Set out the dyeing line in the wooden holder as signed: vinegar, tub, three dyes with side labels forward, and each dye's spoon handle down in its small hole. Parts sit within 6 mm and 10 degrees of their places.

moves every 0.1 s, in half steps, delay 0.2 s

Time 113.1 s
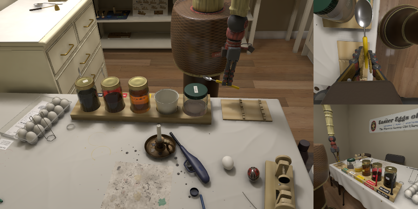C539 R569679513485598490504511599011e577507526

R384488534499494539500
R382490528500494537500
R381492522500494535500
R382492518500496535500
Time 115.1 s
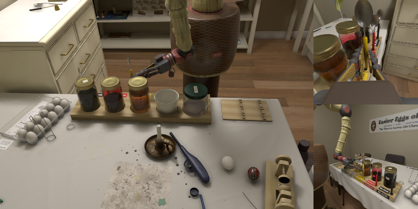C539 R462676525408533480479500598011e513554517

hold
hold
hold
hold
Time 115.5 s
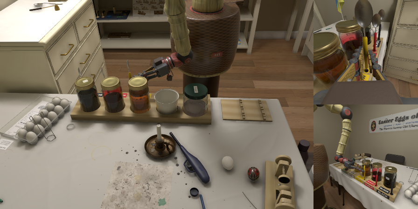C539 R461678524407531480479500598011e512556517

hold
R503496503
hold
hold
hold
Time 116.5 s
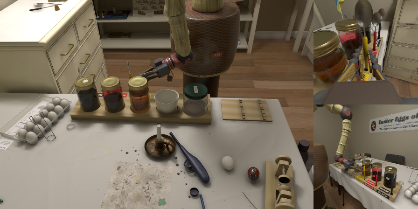C539 R462680524407531480479500598011e513559516

R502518504
R503518503
R503518503
R503516501
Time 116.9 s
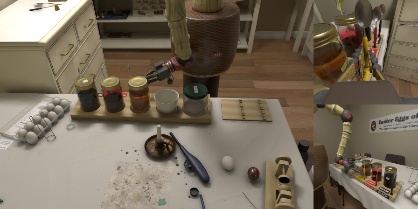C539 R462684524407530480479500598011e513564515

R501516502
hold
R502502504
hold
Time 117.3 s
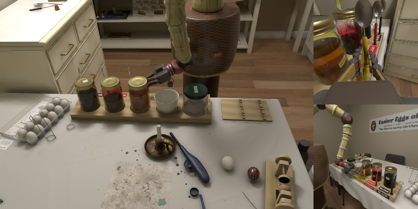C539 R462688523407531480479500598011e513567515

hold
hold
R503496503500500500524
hold
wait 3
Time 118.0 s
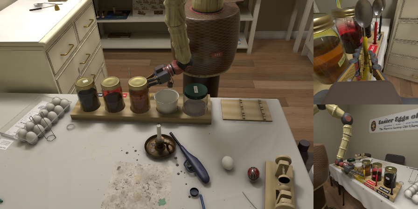C539 R462689523407530480479500598011e513567515

hold
hold
hold
R503496501
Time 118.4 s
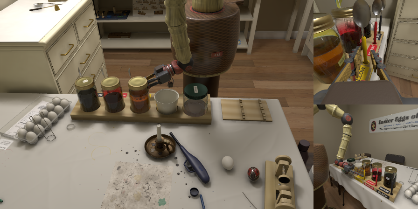C539 R462688524407531480479500598035e513567515

R518494506
R537490510
R556482513
R565468514500500500500
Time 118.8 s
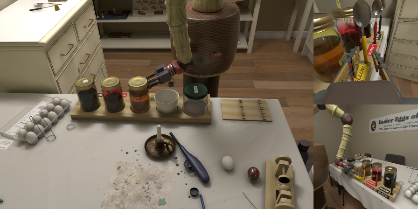C539 R465688524407531480479500598035e516567514

R566448513
R562428513
R557416511
R554412510500500500540
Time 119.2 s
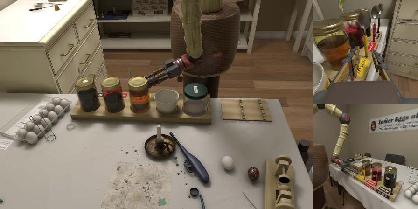C539 R478679526407531479478500598035e531560509

R549416508500500500540
R542426506501500502540
R533444506501502502540
R523460503501502502540
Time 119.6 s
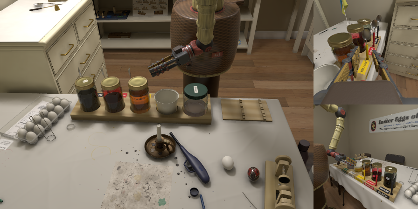C539 R488663528408532479478500598037e546544509

R512476502499502503540
R503490501498500501540
R499498503500500500540
R499498503500500500540
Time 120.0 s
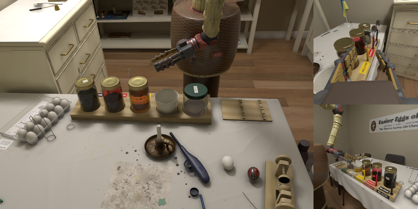C539 R491658528407531480479500598068e552539510

R499498503500500500540
R499496503500500500540
R499496503500500500537
hold
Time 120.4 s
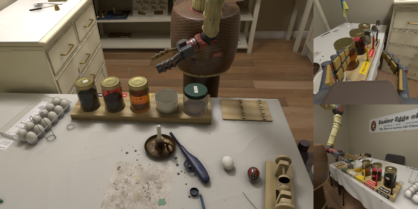C539 R491658528407531480478500598104e551538510

R501498502
hold
hold
hold
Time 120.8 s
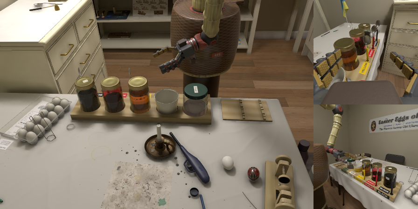C539 R491658528407531479478500598132e552539510

hold
hold
hold
hold
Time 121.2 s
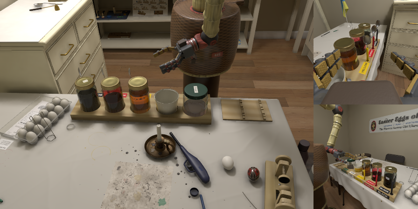C539 R491658528407531479478500598132e552539510

hold
hold
hold
hold
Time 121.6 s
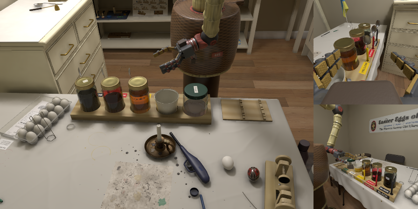C539 R491658528407531480478500598132e552539510

done
